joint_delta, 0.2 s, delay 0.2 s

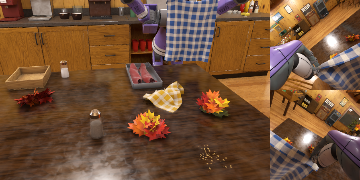R joints 162 35 -75 94 82 -100 57, 528 -111 1212, 17 0 -99, 99 0 17, 0, tips 15 48 121, 21 56 125, 4 51 123, -13 50 122. L joints 161 35 -74 94 82 -101 58, 528 109 1212, 17 -1 -99, -99 -1 -17, 0, tips 15 -44 122, 21 -56 125, 5 -55 123, -13 -54 122. Torso joints 290. Base. Camera 1686 -321 1258, -90 1 -44, 2 100 0

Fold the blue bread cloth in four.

Rt502509496i499488495m500499499r500500500 Lt502487494i499509497m500503499r500500500
